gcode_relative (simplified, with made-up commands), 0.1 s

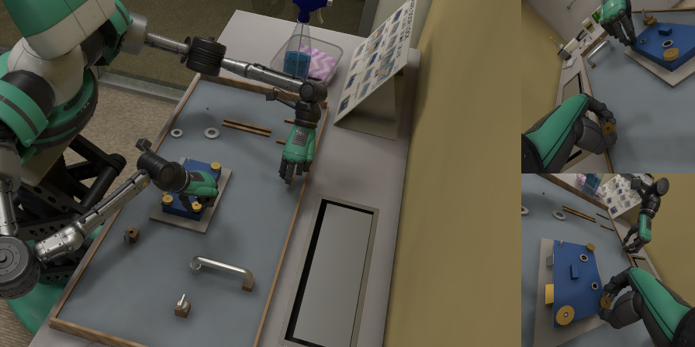R 466 -76 818, 1 1 -100, 64 77 1, 16, tips 15 27 125, 24 58 125, 5 58 126, -10 43 56, -22 42 51. L 645 116 803, 1 0 -100, 1 100 0, 14, tips 15 -31 124, 24 -56 125, 7 -64 125, -9 -40 59, -21 -39 54. Base. Camera 766 -883 1838, -13 68 -72, 96 27 8

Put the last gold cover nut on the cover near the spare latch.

T1 G91 G1 X0.0 Y0.0 Z0.0 A0.0 B0.0 C0.0 S0.5
T1 M100 (thumb) -0.9 -0.4 0.9
T1 M100 (middle) 0.1 -0.5 -1.3
T2 G91 G1 X-22.5 Y-3.8 Z5.7 A-0.3 B0.3 C-1.2 S0.3
